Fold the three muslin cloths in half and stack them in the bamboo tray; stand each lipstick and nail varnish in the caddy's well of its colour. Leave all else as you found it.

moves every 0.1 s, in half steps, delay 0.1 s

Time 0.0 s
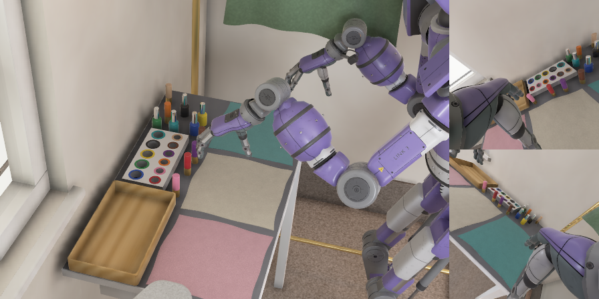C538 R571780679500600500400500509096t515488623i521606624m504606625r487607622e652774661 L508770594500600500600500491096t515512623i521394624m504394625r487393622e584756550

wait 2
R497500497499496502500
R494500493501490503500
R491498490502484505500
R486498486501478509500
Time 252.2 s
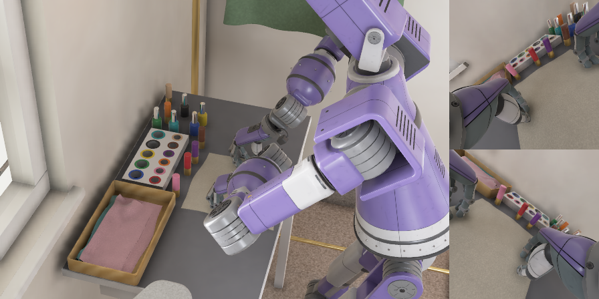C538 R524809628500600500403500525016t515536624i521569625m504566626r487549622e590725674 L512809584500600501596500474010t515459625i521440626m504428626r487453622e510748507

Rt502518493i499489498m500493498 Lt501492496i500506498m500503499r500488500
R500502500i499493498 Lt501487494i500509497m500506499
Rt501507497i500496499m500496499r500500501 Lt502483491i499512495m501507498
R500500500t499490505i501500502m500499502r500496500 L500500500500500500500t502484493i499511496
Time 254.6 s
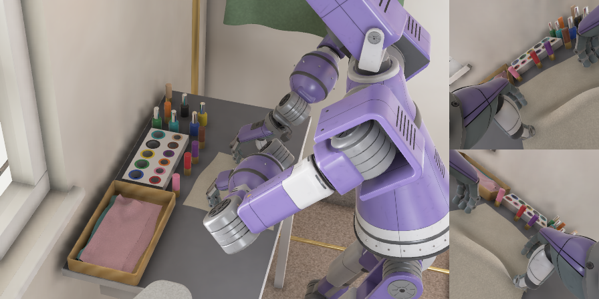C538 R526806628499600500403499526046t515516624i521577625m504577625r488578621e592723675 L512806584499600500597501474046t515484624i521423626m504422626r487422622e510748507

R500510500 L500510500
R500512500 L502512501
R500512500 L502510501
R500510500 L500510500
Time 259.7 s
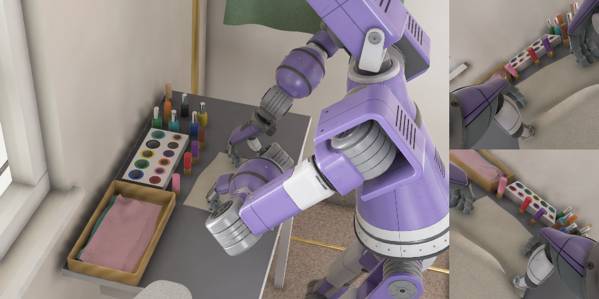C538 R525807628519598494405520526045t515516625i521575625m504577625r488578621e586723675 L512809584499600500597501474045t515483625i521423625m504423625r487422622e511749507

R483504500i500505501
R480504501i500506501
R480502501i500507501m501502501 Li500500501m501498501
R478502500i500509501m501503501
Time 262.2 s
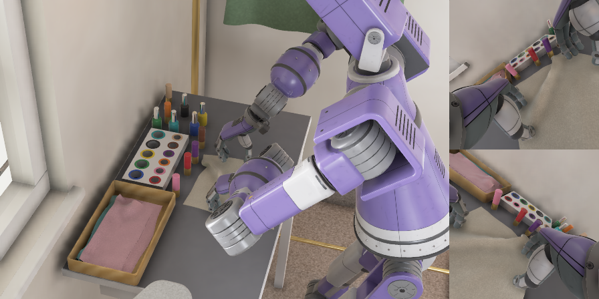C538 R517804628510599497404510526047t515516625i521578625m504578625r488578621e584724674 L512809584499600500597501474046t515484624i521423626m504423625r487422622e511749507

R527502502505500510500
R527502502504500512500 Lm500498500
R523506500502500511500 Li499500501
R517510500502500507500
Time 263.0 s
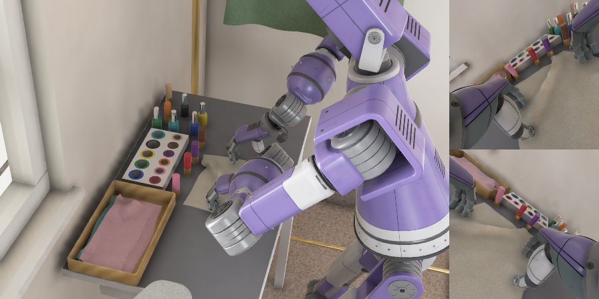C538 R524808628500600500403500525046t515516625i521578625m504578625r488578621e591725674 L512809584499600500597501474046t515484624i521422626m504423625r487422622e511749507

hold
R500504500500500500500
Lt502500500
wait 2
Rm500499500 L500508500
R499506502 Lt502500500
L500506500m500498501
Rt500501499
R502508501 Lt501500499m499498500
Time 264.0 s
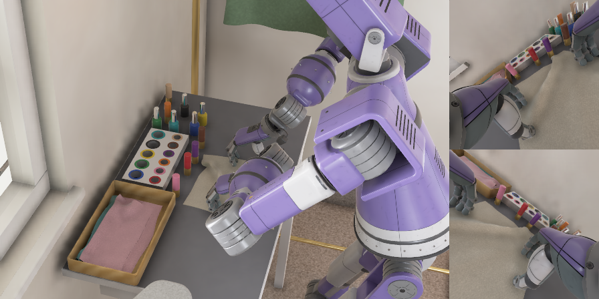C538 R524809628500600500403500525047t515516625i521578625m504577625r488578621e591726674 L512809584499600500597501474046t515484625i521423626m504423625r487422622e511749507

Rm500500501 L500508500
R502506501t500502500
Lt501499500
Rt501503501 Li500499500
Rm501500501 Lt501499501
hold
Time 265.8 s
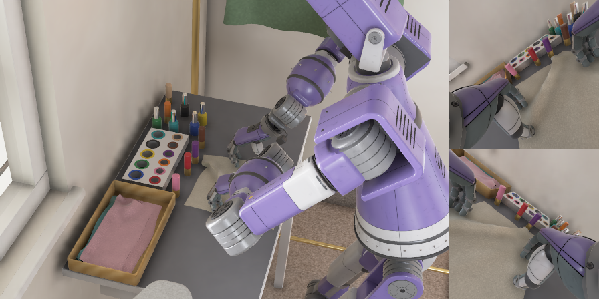C538 R524809628500600500403500525040t515517625i521569625m504573625r488570621e591726674 L512809584499600500597501474041t515483625i521429626m504425626r487431622e511749507

Ri500496500r500495500 Lt500498500i500505500m500501500r500506500
R497506503i500495500r500495500 L501508498i500505500r500506500
Rr500495500 Li500506500r500506500
R497508503i500495500r500495500 Li500506500r500506500
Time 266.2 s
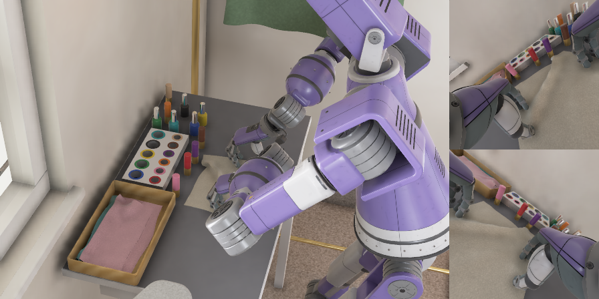C538 R524809628500600500403500525039t515515625i521565625m504574625r488564621e591726674 L512809584499600500597501474038t515483625i521435626m504425626r487439622e511749507

Ri500494500r500495500 Li500506500r500506500
R499506502i500494500r500495500 Li500506500r500506499
Ri500493500r500495500 Li500507499r500506499
R502508501500500500500i500492499r500495500 Lt501489498i500506498m500503499r500494500
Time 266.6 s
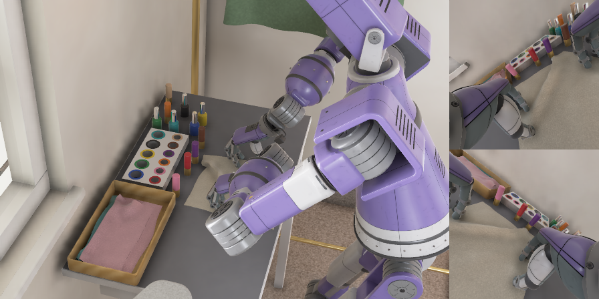C538 R523809628499600500403499525037t515515625i521561626m504574625r488557622e591726674 L512809584498600501597502475035t515483625i521440626m504426626r487447622e511749507

Rt501510499i500494498m500498500r500504500 Lt502478496i499512496m500506499
Rt501521496i499488495m500495499r500505500 Lt503470492i499517493m500509498r500493500
Rt502531492i499483493m500492498r500504500 Lt502474492i499518493m500508498r500499500
Rt503531491i499486494m500492498 Li499514494m500508498r500503500
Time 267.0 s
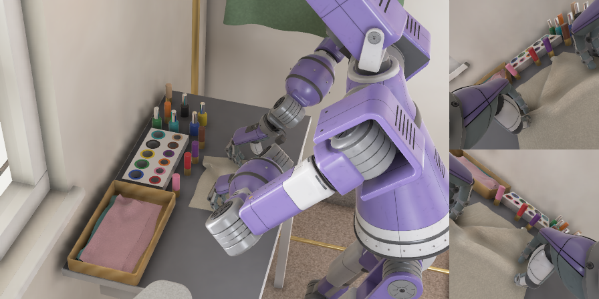C538 R523809628500600500403500525023t514522624i520551623m504571624r488559622e591726674 L512809584498600501597502475007t517463621i520449624m504433624r487441622e511749507

Rt503521493i500491497m500493499r500497500 L502506501t501484494r500504500
Rt503518494i499489496m500495499 Lt501483493i500516494m500504499r500504500
R502504501t503517494i499486495m500495500r500496500 Lt503482493i502517494m500503500r500504500
Rt503519493i499484494m500495499r500496500 Lt503481493i503518494m500503500
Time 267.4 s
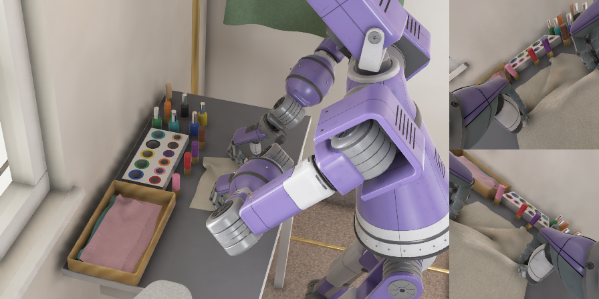C538 R523809628499600500403499525005t514536621i519550624m504563623r488557622e591726674 L512809585498600501597502474003t515463622i517449625m504440622r487445622e512749507

Rm500496500r500496500 Lt503480492i501518493m500503500r500503500
Rt505521492i501482492m500496499r500496500 Lt502479491i498519491m500504499r500503500
Rt505522492m500497500r500496500 Lt503478491i499520491r500504500
Ri499481491
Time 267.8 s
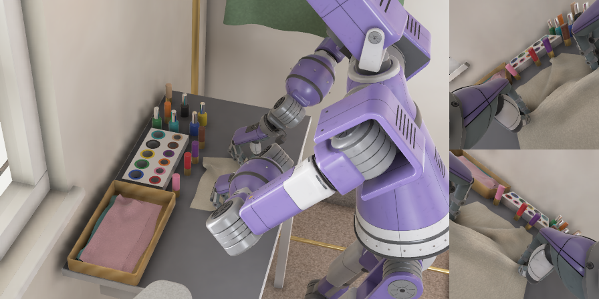C538 R523809629499600500403499525002t514536622i520549625m504557622r488552622e591726674 L512809584498600500597502475000t515461622i521449626m504444622r487449622e512749507

Rt504522491m500498500r500497500 Lm501502500
Rt504523491 Lt503479491m501502500r500502500
Rm500497500 Lm500502500
Rr500499500 Lt503478491m500502500
R503506499501500503500t504519493i498485493m500499500r500502500 L504506501t503481493i496518492
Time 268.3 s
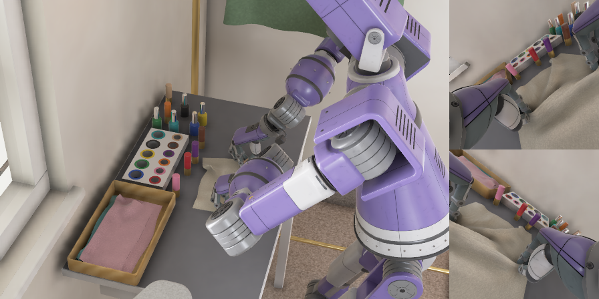C538 R523809629499600500403499525001t514537622i521550625m504556623r488548622e591726674 L512809584498600500597502475000t515460622i523450626m505446622r487452622e511749507

R503504499503500508500t502506498i499500499m500505501r499510501 L504504501t503483493i496517492m500501500
R502502501504500512500t501492502i500514500m500511502r500516501 Lt502484494i497516493
R497500503503500514500t501487502i500516501m500511502r500519501 L502502501t502486494
R495498502502500511500t501484502i500517500r501511499 Lt502487495i498516493
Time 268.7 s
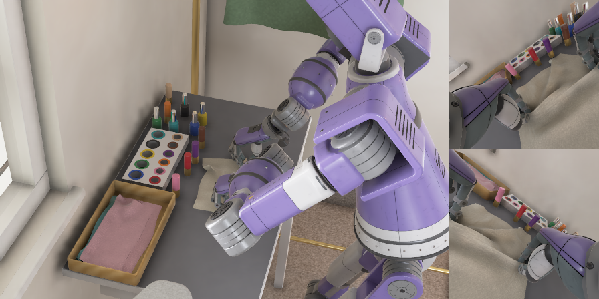C538 R523809628493600502404493525008t515536623i521556625m504563625r487560623e592727673 L512809584499600501597501474000t513459622i519448626m504446623r487453622e511749507

R496498500502500507500t501486501r500505499 Lm500501500
R496500500500500504500t501488501i500503499r500501499 Lt506488496m500501500
R495500502 Li503516494
R493500502500500500500t500493501
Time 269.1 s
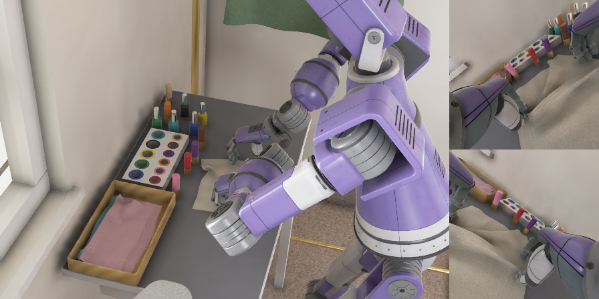C538 R521808629488599503404487525030t515524624i521569625m504568626r487568622e593727673 L512809584499600500597501474000t511459622i517447626m504445624r487453622e511749507

R493502502499500497500t500495501
R493504502498500493500t500497501
R495506502497500486500t501499501 Lt504488496
R495506502497500486500t501501501
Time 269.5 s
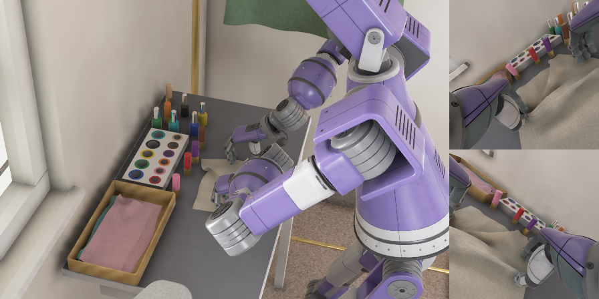C538 R520808629491600502404491525033t515520624i521569625m504568626r487569622e592727673 L512809584499600500597501475000t512459622i519448626m504445623r487453622e511749507

Rt501502501
Rt501503500
Rt501504500
Rt501505500 Lt504489496
R500504500501500498500t501506500
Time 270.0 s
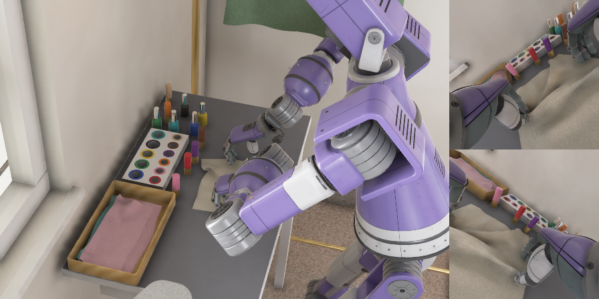C538 R520808629496600501403496525033t515521625i521569625m504568626r487569622e590726674 L512809584499600500597501475000t512459622i519448626m504445624r487453622e511749507

R499506502500502496500t501506499
R497506501498502495500t500506499
R496506500498500495500t500506499
R496504500500500496500t500507499
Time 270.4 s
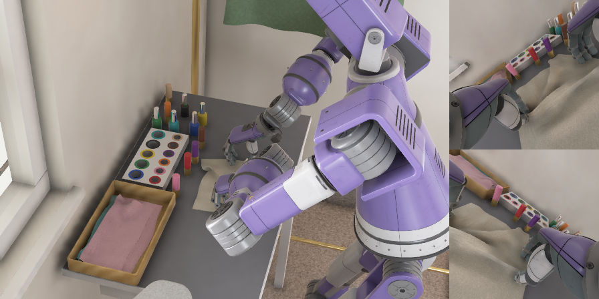C538 R520809629500600500403500526031t515522625i521569625m504568626r487569622e590726674 L512809584499600500597501475000t512459622i519448626m504445624r487453622e511749507

hold
Rt501506498
R499504502
Rt500501499
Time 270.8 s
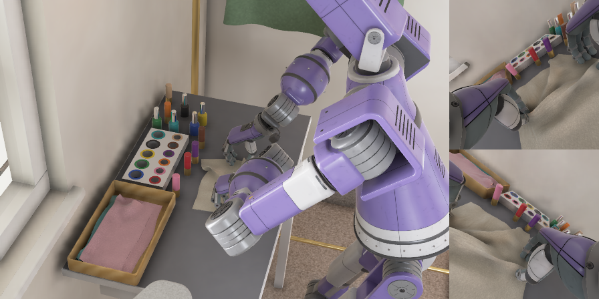C538 R520809629501600500403501526024t515528624i521568625m504567625r487569622e589726673 L512809584499600500597501475000t512459622i519448626m504445624r487453622e511749507

R500504500t500497501m500502501
Rt499496501i500501501
hold
Rt500497501m499503501
Ri501502501
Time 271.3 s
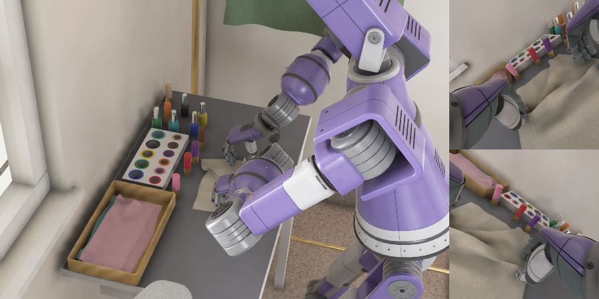C538 R520809629501600500403501526026t515527624i521567625m504567625r487569622e589726673 L512809584499600500597501475000t512459622i519448626m504445624r487453622e511749507

Rt500499500
hold
Rt500505500i500495500m500496500r500495500
R503504499i500494500m501495500
R505504498i500493500m501495500r500495500
R510506497t500505500i500497499m500494500r500495500
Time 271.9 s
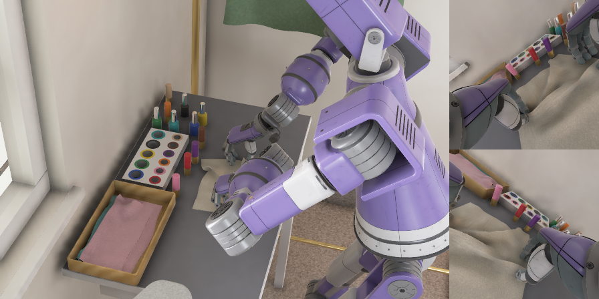C538 R520809629501600500403501526022t515529625i521566626m504566626r487565622e589726673 L512809584499600500597501475000t512459622i519448626m504445624r487453622e511749507

R510506497t500505500m500495500r500495500
R512506496t500505500m500495500r500495500
R512506496t500505500m500494500r500495500
R512506496500500500500t500505500m500494500r500495500
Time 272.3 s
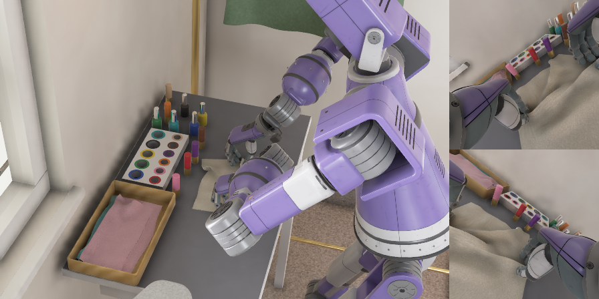C538 R521809629500600500403500526015t515534625i521567626m504560626r487560622e590726674 L512809584499600500597501475000t512459622i519448626m504445624r487453622e511749507

R510506497t500505500i500497500m500494500r500495500
R510506497t500505500m500498499r500495500
Rt500506500r500494500
Rt500507499r500494500
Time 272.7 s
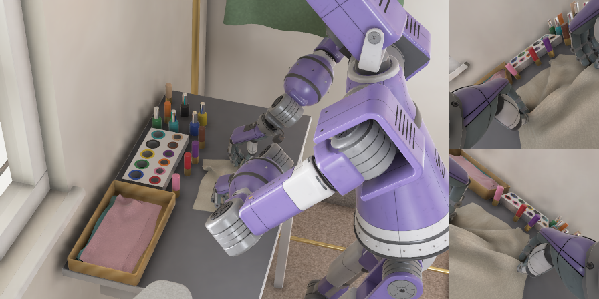C538 R522808629499600500403499526006t515540625i521563626m504558627r487553622e591726674 L512809584499600500597501475000t512459622i519448626m504445624r487453622e511749507

Ri500500499
Rt500504498i500495499r500504500
Rt501512494i499490497m501494497
Rt502520490i499486496m501491496
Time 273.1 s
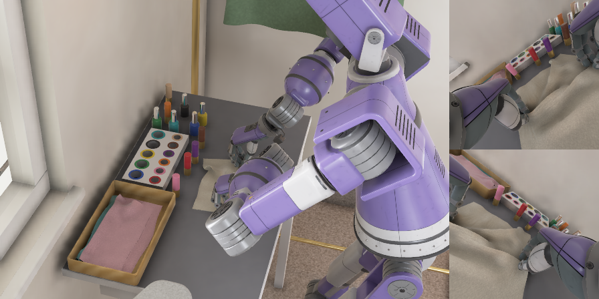C538 R522809629500600500403500526001t515545624i521562625m504559626r487548622e591726674 L512809584499600500597501475000t512459622i519448626m504445624r487453622e511749507

Rt502521490i499488495m501491496
hold
Rt502517492
hold
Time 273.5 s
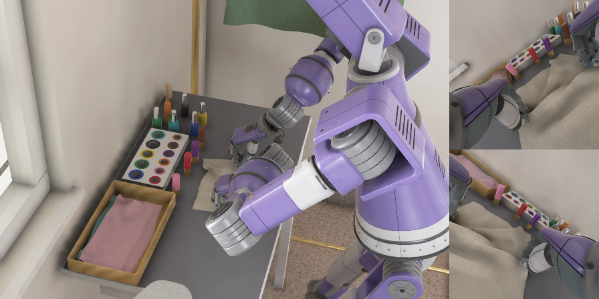C538 R523809629500600500403500526000t515551622i521559625m504558625r487553622e591726674 L512809584499600500597501475000t512459622i519448626m504445624r487453622e511749507

R502504501
Rt502515492i500489496
R502500501t502513493i500490496 L502500501
R503496499t502512494i499491497m500493497 L501496503
R503492499t501511495i499491497 L499490502
R503486499t501510495 L499486502
R503484499i500491497 L499484502
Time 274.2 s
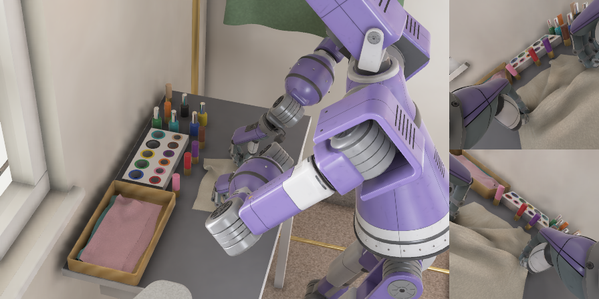C538 R523808628500600500403500526000t515551621i521559625m504557625r487553622e591726674 L512808584499600500597501474000t512459622i519448626m504445624r487453622e511749507

R503482497t501509496m500495498 L501482503501500498500
R503482497i499492497 L499482502
R503480497 L499482502
R503482499 L500482500
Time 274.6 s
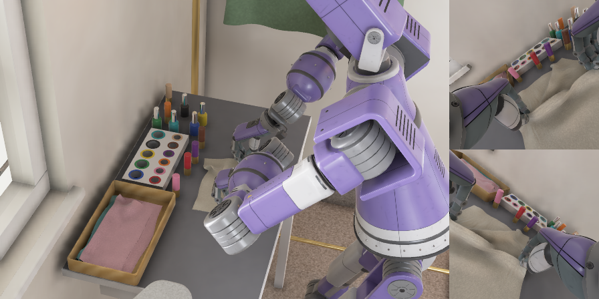C538 R524804628500600500403500526000t515551621i522559625m504554624r487553622e592724674 L512804584499600501597501475000t512459622i519448626m504445624r487453622e510748507

R503482497m501498499 L499482502498502499500
R503484499 L499484502
R501486498 L499486502
R501490498 L500490500
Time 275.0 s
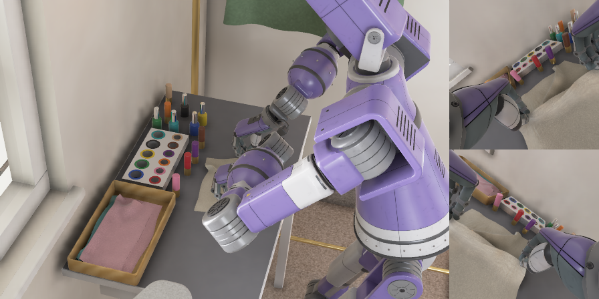C538 R524801628500600500403500526000t515551622i521559625m504554624r487553622e593722675 L512801585500600500597500474000t512459622i519448626m504445624r487453622e510747507

R501494498 L500494500e493492502
L500496500
L499498502501500498500
hold
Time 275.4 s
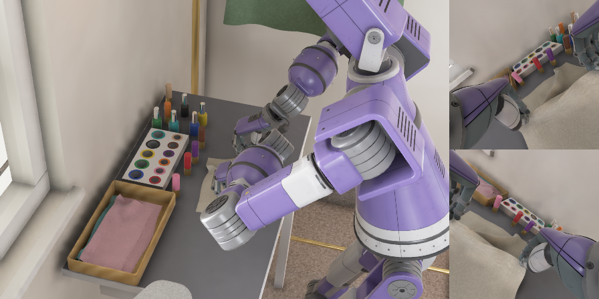C538 R524799627500600500403500526000t515551622i521559625m504554624r487553622e593722675 L512799585500600500596500474000t512459622i519448626m504445624r487453622e509746508

hold
hold
hold
R497500501499500497500t501506497i499494498m500499499r500502500
R493500502498500493500t500493501i500500499m500506501r500508500
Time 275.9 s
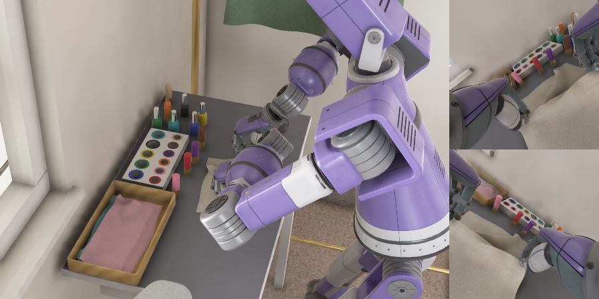C538 R524799627501600500403501526000t515551622i521559625m504554624r487553622e593722675 L512799585501600500596499474000t512459622i519448626m504445624r487453622e509746508

R488500504497500490500t500479502i500507500m500512501r500510500
R485502505497500486500t501480503i500510501m500512501r500513500
R483500506496500483500t500481502m500509500
R485500505494500483500r500506500
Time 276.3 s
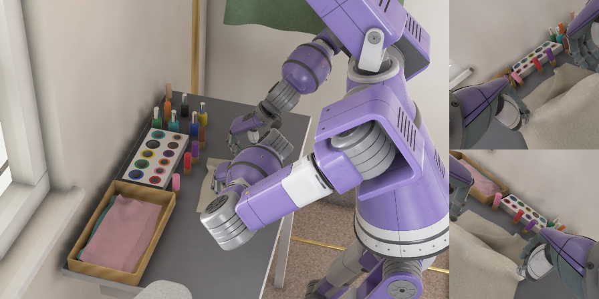C538 R522799628509600498404509526018t516533624i521567625m504565625r487565622e590722675 L512799585501600500596499474000t512459622i519448626m504445624r487453622e509746508

R488502504494500483500i500501500
R490502503496498483500
R495502502496498481500
R497504503494500481500
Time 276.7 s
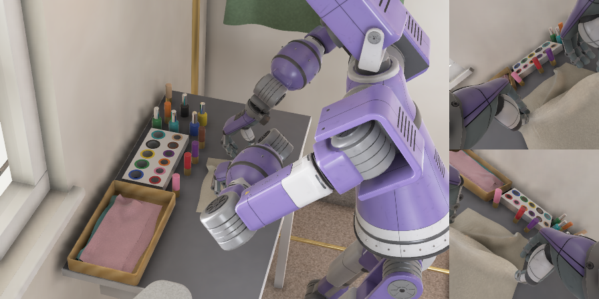C538 R520799629521598494406522525028t515525624i521569625m504568625r487569622e586722675 L512799585501600500596499474000t512459622i519448626m504445624r487453622e509746508

R497510503494500483500
R499514502495500485500
R504522500497500490500
R510528497
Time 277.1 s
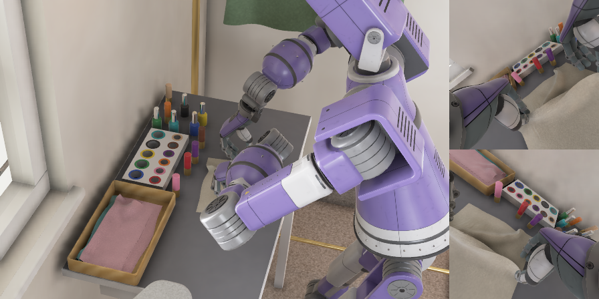C538 R520801629532594491409533524028t515525624i521569625m504569625r487569622e582722674 L512799585501600500596499474000t512459622i519448626m504445624r487453622e509746508

R512528496e497506497
R510520497
R504512500
hold
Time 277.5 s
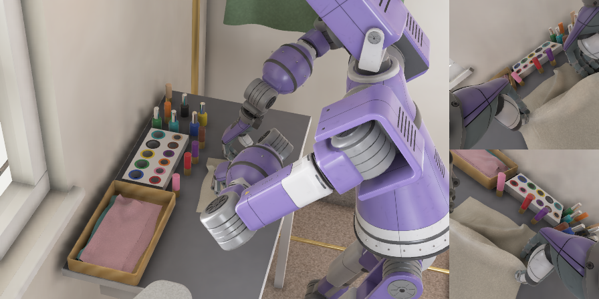C538 R522806628533594491409535524028t515525624i521569625m504569625r487569622e582724674 L512799585501600500596499474000t512459622i519448626m504445624r487453622e509746508

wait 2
Rt500506500i500495500m500496501r500494500
hold
Rt500506500i500495500m500495500r500494500
Rt500505500i500495500m500494500r500494500
